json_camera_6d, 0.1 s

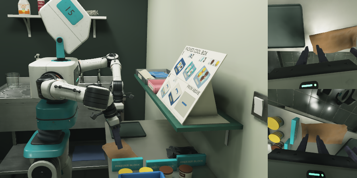R -77 284 1290, 22 93 30, -30 -23 92, 36. L -102 234 1491, -4 97 23, 30 23 -93, 36. Base. Camera 673, 1 -97 -24
{"right": {"position": [-0.077, 0.284, 1.290], "rotation": [-0.928, 0.293, -0.232, -0.304, -0.232, 0.924], "gripper": 0.036}, "left": {"position": [-0.102, 0.234, 1.491], "rotation": [0.954, -0.035, 0.299, 0.299, 0.229, -0.926], "gripper": 0.036}, "base": [0.000, 0.000, 0.000]}

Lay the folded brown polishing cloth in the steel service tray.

{"right": {"position": [-0.086, 0.295, 1.313], "rotation": [-0.902, 0.369, -0.224, -0.321, -0.227, 0.920], "gripper": 0.040}, "left": {"position": [-0.080, 0.241, 1.486], "rotation": [0.948, -0.001, 0.318, 0.310, 0.229, -0.923], "gripper": 0.040}, "base": [0.000, 0.000, 0.000]}
